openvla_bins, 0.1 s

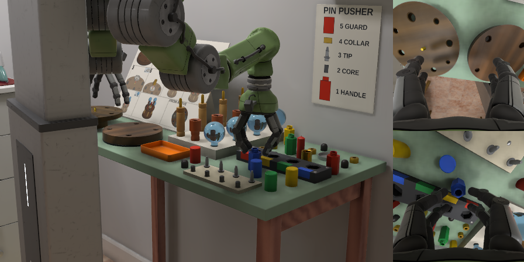R 153 41 1402, 0 97 25, -93 -10 36, 37, tips 18 -27 147, 18 26 147, -18 26 147, -18 -26 147. L -283 -104 1740, 0 97 25, 77 16 -62, 126, tips 18 74 147, 18 -74 147, -18 -74 147, -18 74 147. Base. Camera 448, 0 -97 -25

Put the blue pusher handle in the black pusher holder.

128 130 128 128 128 128 67 128 131 128 128 125 128 128 125 128 128 131 128 128 128 128 128 128 128 255 128 128 128 128 128 128 128 128 128 128 128 128 128 128 128
